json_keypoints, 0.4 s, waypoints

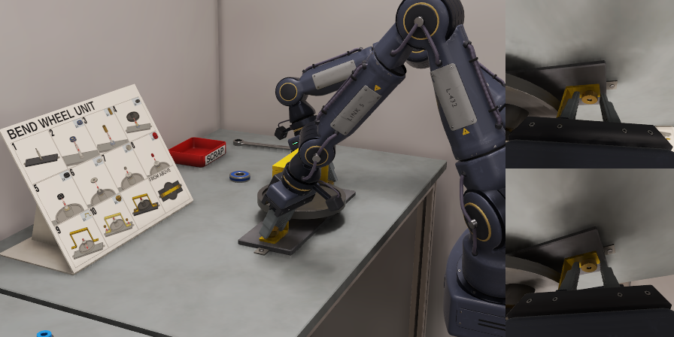R 521 -151 899, -46 11 -88, -23 -97 0, 38. L 512 157 898, 46 -11 -88, 23 97 0, 38. Base. Camera -116 1463 1527, 43 -84 -33, -89 -46 -1
{"right": {"points": [575.9, -164.5, 1004.7, 527.8, -122.7, 898.9, 514.3, -179.1, 898.7]}, "left": {"points": [456.9, 169.4, 1004.2, 518.2, 184.8, 898.2, 505.0, 128.4, 898.2]}, "base": [0.0, 0.0, 0.000]}

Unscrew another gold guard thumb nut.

{"right": {"points": [555.3, -193.9, 1004.1, 540.8, -131.9, 898.2, 496.7, -169.6, 898.1]}, "left": {"points": [476.8, 200.7, 1003.5, 535.3, 176.9, 897.4, 491.5, 138.9, 897.6]}, "base": [0.1, 0.0, 0.000]}
